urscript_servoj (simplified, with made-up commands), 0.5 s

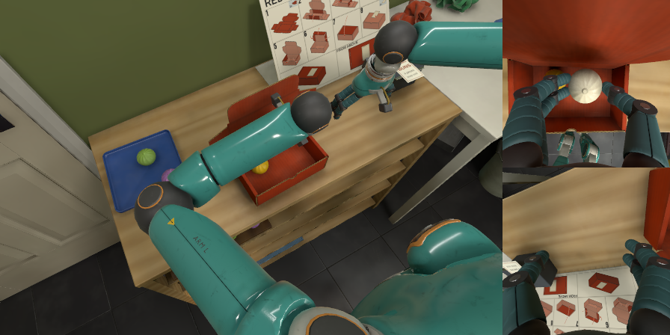R joints 102 31 -82 76 82 -80 -30, 563 -15 929, 22 -5 -97, -14 99 -9, 112, tips 0 -65 146, 12 64 147, -12 64 146. L joints 65 54 -51 115 -130 96 -1, 506 193 904, 41 11 -91, 38 -92 6, 44, tips 0 31 146, 12 -29 146, -12 -31 147. Torso joints 469. Base. Camera 88 290 1531, 48 -1 -88, -12 -99 -5
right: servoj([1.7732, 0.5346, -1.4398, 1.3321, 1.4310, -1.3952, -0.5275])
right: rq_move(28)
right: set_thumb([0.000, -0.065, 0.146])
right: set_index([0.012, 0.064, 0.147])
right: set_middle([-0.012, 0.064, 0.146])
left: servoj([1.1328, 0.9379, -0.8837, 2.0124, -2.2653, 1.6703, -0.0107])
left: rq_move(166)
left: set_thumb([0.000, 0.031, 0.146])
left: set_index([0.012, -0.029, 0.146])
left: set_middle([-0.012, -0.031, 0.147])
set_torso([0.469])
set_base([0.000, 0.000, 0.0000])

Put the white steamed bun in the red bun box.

right: servoj([1.7726, 0.5357, -1.4395, 1.3332, 1.4310, -1.3944, -0.5276])
left: servoj([1.0639, 0.8665, -0.9727, 1.8958, -2.4006, 1.5340, -0.0340])
left: rq_move(195)
left: set_thumb([0.000, 0.026, 0.145])
left: set_index([0.012, -0.026, 0.146])
left: set_middle([-0.012, -0.027, 0.146])
set_base([0.000, 0.000, 0.0002])
